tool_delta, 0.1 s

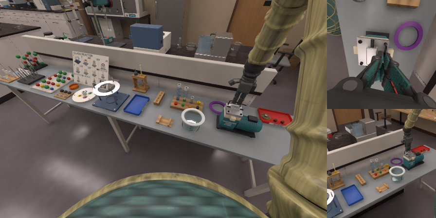R 454 487 538, 7 100 -3, 51 -1 86, 4. Base. Head 0 46. Camera 692, 0 72 70, 100 0 0

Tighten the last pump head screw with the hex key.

R503488500503500538496 B500500500
